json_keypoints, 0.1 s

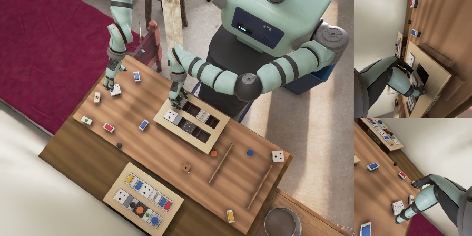R 508 -351 173, 0 0 -100, 100 0 0, 81, tips 13 -10 103, 18 89 104, 3 90 105. L 424 -107 81, 0 53 -85, -100 0 0, 30, tips 12 -10 104, 12 -67 105, 5 -38 52. Base. Camera 708 57 1107, -20 -13 -97, -55 83 0
{"right": {"points": [508.0, -351.6, 292.9, 457.7, -351.5, 172.8, 558.3, -351.5, 172.9], "thumb": [12.6, -10.4, 103.3], "index": [17.8, 89.0, 104.3], "middle": [3.4, 89.7, 105.3]}, "left": {"points": [424.0, -170.4, 182.4, 398.9, -106.9, 80.6, 449.0, -106.8, 80.6], "thumb": [12.2, -9.7, 104.3], "index": [12.2, -67.1, 105.5], "middle": [5.3, -37.7, 52.5]}, "base": [0.0, 0.0, 0.000]}

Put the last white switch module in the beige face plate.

{"right": {"points": [507.9, -351.5, 292.9, 457.7, -351.4, 172.9, 558.3, -351.4, 173.0], "thumb": [12.6, -10.3, 103.3]}, "left": {"points": [424.0, -170.4, 182.5, 395.1, -106.8, 80.7, 452.8, -106.7, 80.7], "thumb": [13.0, -4.3, 104.3], "index": [12.2, -73.1, 105.5], "middle": [5.3, -36.7, 57.5]}, "base": [0.0, 0.1, 0.000]}
